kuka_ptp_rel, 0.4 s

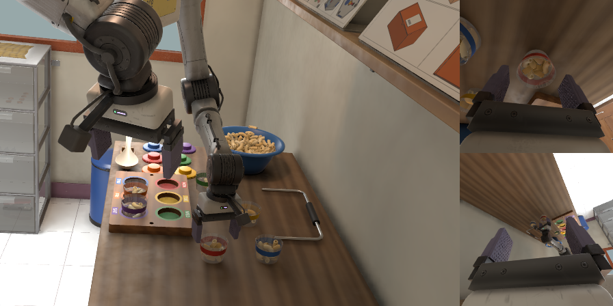R joints 46 113 -70 123 113 -60 -84, 255 -506 472, 2 31 -95, -100 7 0, 94. L joints 11 10 -65 86 15 -81 9, 278 -6 72, 0 0 -100, -81 -59 0, 87. Torso joints 630. Base. Camera 503 -1142 775, -17 91 -39, 96 24 13

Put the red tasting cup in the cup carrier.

L: PTP_REL {A1 -0.17, A2 -0.42, A3 -0.15, A4 -2.43, A5 -0.24, A6 2.09, A7 -0.36}
L: GRIP(83.9)
